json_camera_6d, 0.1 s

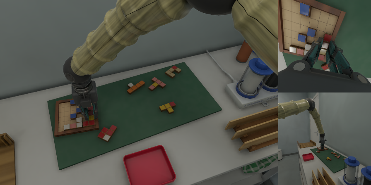R -189 76 832, -1 63 77, 98 -15 14, 21. Camera 735, 1 -64 -77
{"arm": {"position": [-0.189, 0.076, 0.832], "rotation": [-0.208, -0.758, 0.618, 0.978, -0.154, 0.140], "gripper": 0.021}}

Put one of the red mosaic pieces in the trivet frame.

{"arm": {"position": [-0.189, 0.076, 0.832], "rotation": [-0.199, -0.759, 0.619, 0.980, -0.147, 0.135], "gripper": 0.031}}
